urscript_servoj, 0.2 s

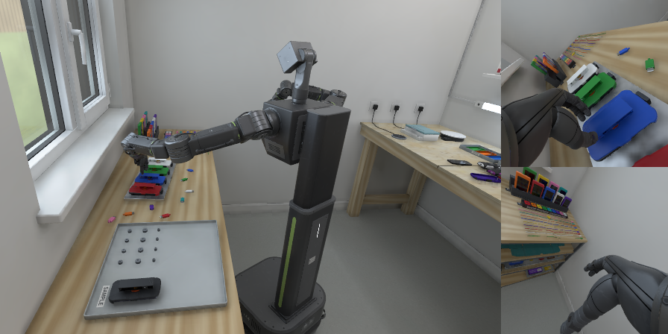R joints 102 72 -91 126 69 -75 56, 481 -266 1083, 0 -1 -100, 100 0 0, 81, tips 13 -11 103, 20 90 104, 5 89 105, -8 34 55, -18 33 50. L joints 47 66 -52 60 108 -57 -59, 536 495 879, 0 0 -100, -81 59 1, 26, tips 13 -20 105, 20 -58 106, 6 -58 105, -9 -34 55, -18 -33 50. Torso joints 738. Base. Camera -742 975 1525, 67 -62 -42, -65 -76 8
servoj([1.7843, 1.2650, -1.5871, 2.1938, 1.2034, -1.3067, 0.9730]) # right
rq_move(0) # right
set_thumb([0.013, -0.011, 0.103]) # right
set_index([0.020, 0.090, 0.104]) # right
set_middle([0.005, 0.089, 0.105]) # right
set_ring([-0.008, 0.034, 0.055]) # right
set_little([-0.018, 0.033, 0.050]) # right
servoj([0.8186, 1.1554, -0.8996, 1.0506, 1.8885, -1.0022, -1.0227]) # left
rq_move(173) # left
set_thumb([0.013, -0.020, 0.105]) # left
set_index([0.020, -0.058, 0.106]) # left
set_middle([0.006, -0.058, 0.105]) # left
set_ring([-0.009, -0.034, 0.055]) # left
set_little([-0.018, -0.033, 0.050]) # left
set_torso([0.738])
set_base([0.000, 0.000, 0.0000])

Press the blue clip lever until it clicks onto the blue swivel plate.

servoj([1.7845, 1.2658, -1.5868, 2.1950, 1.2036, -1.3071, 0.9733]) # right
rq_move(2) # right
servoj([0.7991, 1.1880, -0.8996, 1.1169, 1.8908, -0.9833, -0.9858]) # left
rq_move(225) # left
set_thumb([0.013, -0.028, 0.105]) # left
set_index([0.020, -0.050, 0.106]) # left
set_middle([0.006, -0.050, 0.105]) # left
set_base([0.000, 0.000, -0.0003])
